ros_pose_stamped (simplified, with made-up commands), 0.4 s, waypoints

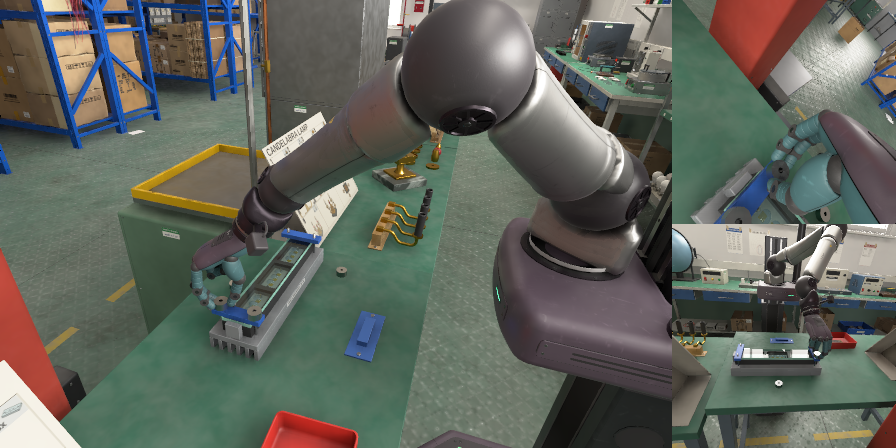R 591 130 914, -1 0 -100, 95 32 -1, 16, tips 15 29 124, 24 61 125, 6 61 126, -10 43 56, -22 42 50. Base. Camera 258 587 1376, 24 -84 -49, -95 -30 4
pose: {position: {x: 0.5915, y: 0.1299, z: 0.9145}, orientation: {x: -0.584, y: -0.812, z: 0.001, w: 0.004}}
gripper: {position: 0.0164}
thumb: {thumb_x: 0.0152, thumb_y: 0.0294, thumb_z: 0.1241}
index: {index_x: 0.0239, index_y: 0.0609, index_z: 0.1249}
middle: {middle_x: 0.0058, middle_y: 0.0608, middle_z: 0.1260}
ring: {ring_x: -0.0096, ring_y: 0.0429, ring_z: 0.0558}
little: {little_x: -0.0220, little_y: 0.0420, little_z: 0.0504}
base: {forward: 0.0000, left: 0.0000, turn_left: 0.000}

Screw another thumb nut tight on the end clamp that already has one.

pose: {position: {x: 0.5914, y: 0.1290, z: 0.9155}, orientation: {x: -0.698, y: -0.716, z: 0.000, w: 0.001}}
gripper: {position: 0.0020}
thumb: {thumb_x: 0.0164, thumb_y: 0.0459, thumb_z: 0.1192}
index: {index_x: 0.0224, index_y: 0.0547, index_z: 0.1226}
middle: {middle_x: 0.0058, middle_y: 0.0491, middle_z: 0.1201}
ring: {ring_x: -0.0098, ring_y: 0.0423, ring_z: 0.0560}
little: {little_x: -0.0216, little_y: 0.0416, little_z: 0.0506}
base: {forward: 0.0000, left: 0.0001, turn_left: 0.000}
